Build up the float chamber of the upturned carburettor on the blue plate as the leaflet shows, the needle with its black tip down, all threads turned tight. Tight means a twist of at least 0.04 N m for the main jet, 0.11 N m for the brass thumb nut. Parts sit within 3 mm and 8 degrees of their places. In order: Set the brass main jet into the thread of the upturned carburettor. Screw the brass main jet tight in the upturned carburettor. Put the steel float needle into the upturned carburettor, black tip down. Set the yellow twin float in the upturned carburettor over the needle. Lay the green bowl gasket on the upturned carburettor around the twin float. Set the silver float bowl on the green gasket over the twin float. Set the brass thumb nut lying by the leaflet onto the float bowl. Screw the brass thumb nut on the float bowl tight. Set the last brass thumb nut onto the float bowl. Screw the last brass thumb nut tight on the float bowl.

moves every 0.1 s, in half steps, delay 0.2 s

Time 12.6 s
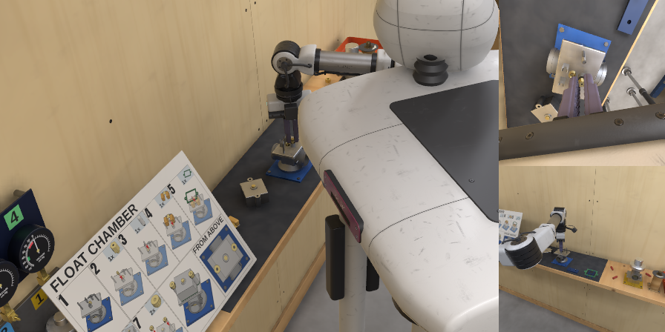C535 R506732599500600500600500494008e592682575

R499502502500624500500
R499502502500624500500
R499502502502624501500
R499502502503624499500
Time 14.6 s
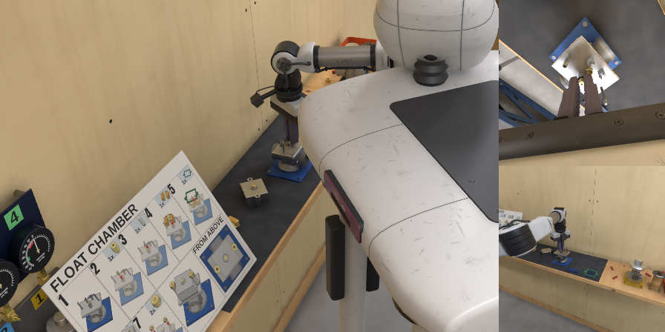C535 R506732598500600500466500594008e592670571

hold
R499500502500506500500
R500500500500492500500
R500500500500452500500
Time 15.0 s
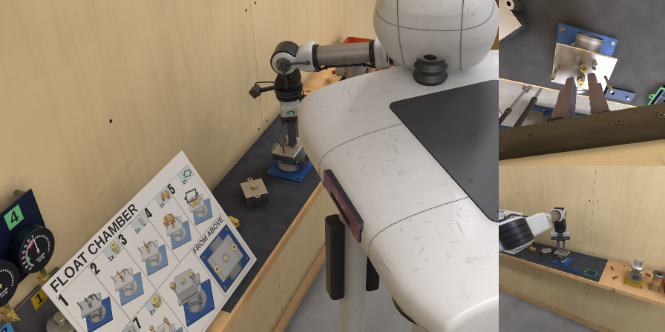C535 R506732599500600500500500600018e591667570

R500500500500406500500
R500502500500380500500
R500502500500376500500
R500502500500376500500
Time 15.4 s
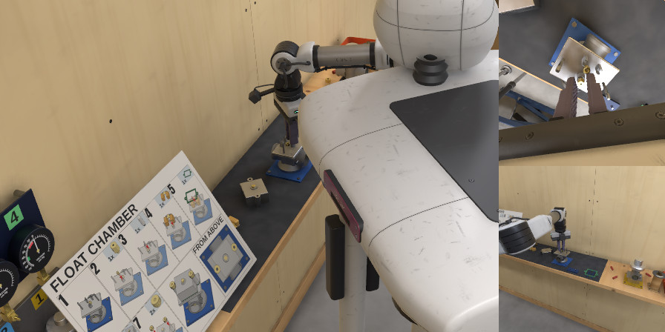C535 R506732599500600500449500586015e592672572

R500500500500376500500
R501500498500376500500e501540512
R500500500500376500500
R500502500498374499500
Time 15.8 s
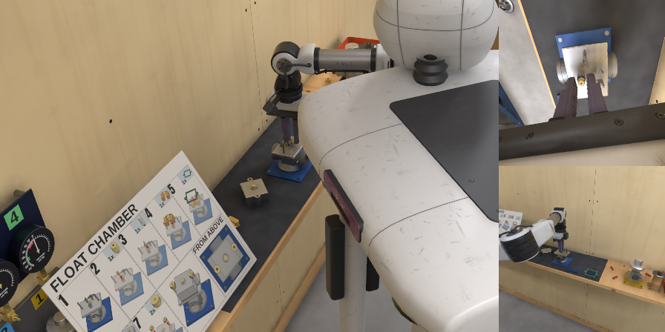C535 R506732599500600500401500516015e592679574

R500500500500374500500
R500500500500376500500
R500500500500376500500
R500502500498376499500
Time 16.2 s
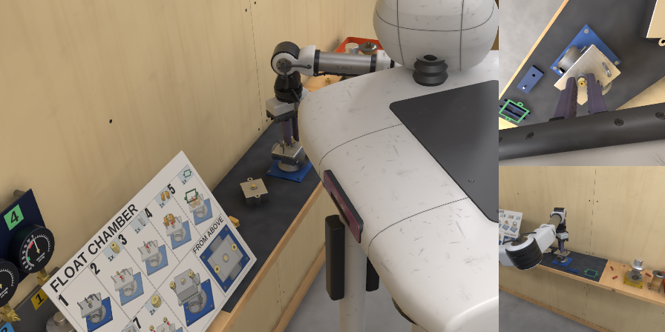C535 R506732599500600500424500434015e592685576

R500502500497376501500e500500500
R500500500499376502500
R502500501500376500500
R500502500500376500500e498514504
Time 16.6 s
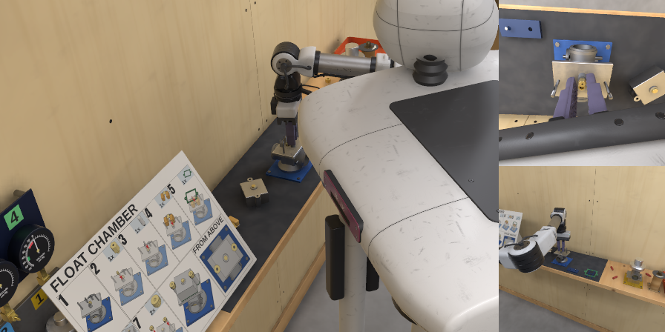C535 R506732599500600500501500400015e592686576

R500500500500376500500e502486496
R501498498499376502500
R500498500500376500500
R499502502498374499500e498514504
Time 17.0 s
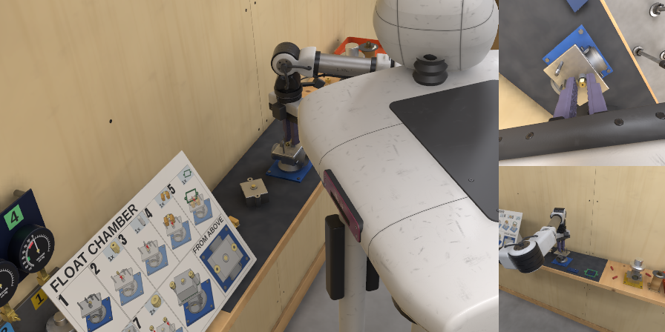C535 R506732599500600500577500437015e592686576

R499502502500374500500e499486497
R501500498500376500500
R501498498500384500485
R500502500498424499500
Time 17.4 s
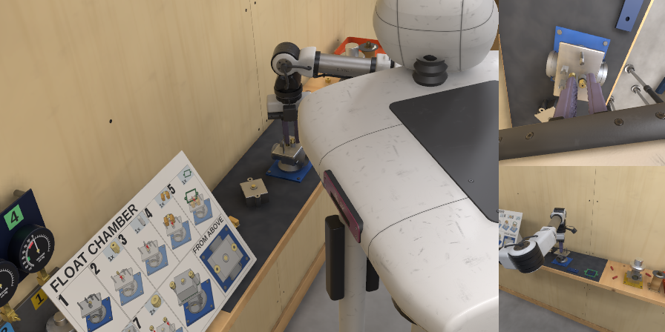C535 R506732599500600501598500519015e592687576

hold
R500500500500494500500
hold
hold
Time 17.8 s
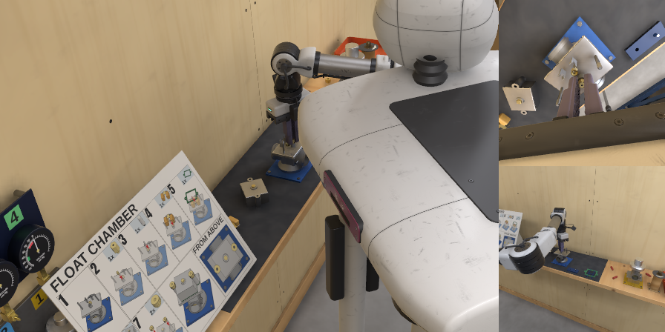C535 R506733599500600500586500551008e592689577

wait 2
R502500501500550500500
R502500501500598500500
R502500501500622500500
R500500500500624500500
